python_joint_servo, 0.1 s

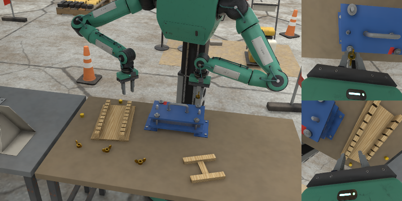R joints 51 55 -89 128 53 -80 16, 367 -220 1032, 0 1 -100, 86 -50 0, 43. L joints 20 42 -77 139 28 -100 93, 225 139 1020, 0 0 -100, 14 -99 0, 23. Torso joints 911. Base. Camera 1626 507 1879, -77 -36 -53, -43 90 1
right.servo_j([0.891, 0.966, -1.551, 2.234, 0.926, -1.389, 0.280])
right.gripper.move(0.043)
left.servo_j([0.346, 0.736, -1.346, 2.430, 0.496, -1.747, 1.615])
left.gripper.move(0.023)
torso.move(0.911)
base.move(0.000, 0.000, 0.000)

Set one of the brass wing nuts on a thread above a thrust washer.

right.servo_j([0.892, 0.965, -1.551, 2.232, 0.927, -1.389, 0.278])
left.servo_j([0.314, 0.750, -1.363, 2.407, 0.456, -1.708, 1.620])
left.gripper.move(0.000)
